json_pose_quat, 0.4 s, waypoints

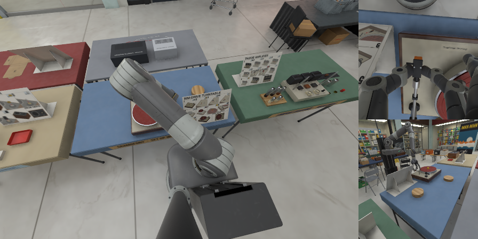R 494 107 141, 7 -3 -100, -6 100 -4, 11, tips 0 -21 175, 30 94 176, 0 13 178, -30 95 176. Base. Head -10 63. Camera 2 146 1030, 45 -8 -89, -17 -98 0
{"arm": {"position": [0.494, 0.107, 0.141], "rotation": [0.036, -0.028, 0.999, -0.018], "gripper": 0.011, "thumb": [0.000, -0.021, 0.175], "index": [0.030, 0.094, 0.176], "middle": [0.000, 0.013, 0.178], "ring": [-0.030, 0.095, 0.176]}, "base": [0.000, 0.000, 0.000], "head": [-0.176, 1.100]}

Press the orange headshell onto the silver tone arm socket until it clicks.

{"arm": {"position": [0.495, 0.107, 0.142], "rotation": [0.037, -0.028, 0.999, -0.018], "gripper": 0.019, "thumb": [0.000, -0.026, 0.175], "index": [0.030, 0.094, 0.177], "middle": [0.000, 0.018, 0.179], "ring": [-0.030, 0.094, 0.176]}}
